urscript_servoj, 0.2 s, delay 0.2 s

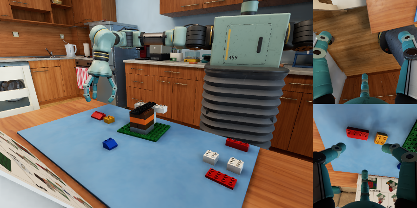R joints 103 92 -105 107 -125 94 115, 385 -550 857, 19 -6 -98, 59 80 7, 84, tips 0 -53 147, 42 24 147, -42 24 146. L joints 112 50 -96 95 -118 124 -87, 496 300 1010, 0 0 -100, 0 -100 0, 142, tips 0 82 147, 71 -41 147, -71 -41 147. Torso joints 276. Base. Camera 945 -98 1050, -90 -32 -31, -34 94 0
servoj([1.7977, 1.5985, -1.8273, 1.8709, -2.1856, 1.6357, 2.0105]) # right
rq_move(105) # right
set_thumb([0.000, -0.053, 0.147]) # right
set_index([0.042, 0.024, 0.147]) # right
set_middle([-0.042, 0.024, 0.146]) # right
servoj([1.9517, 0.8685, -1.6734, 1.6574, -2.0595, 2.1564, -1.5227]) # left
rq_move(0) # left
set_thumb([0.000, 0.082, 0.147]) # left
set_index([0.071, -0.041, 0.147]) # left
set_middle([-0.071, -0.041, 0.147]) # left
set_torso([0.276])
set_base([0.000, 0.000, 0.0000])

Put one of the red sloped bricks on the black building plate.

servoj([1.7461, 1.6429, -1.8738, 1.8314, -2.1594, 1.4397, 2.1577]) # right
rq_move(103) # right
set_thumb([0.000, -0.051, 0.147]) # right
set_index([0.044, 0.025, 0.147]) # right
set_middle([-0.044, 0.025, 0.147]) # right
set_base([0.000, 0.000, 0.0001])
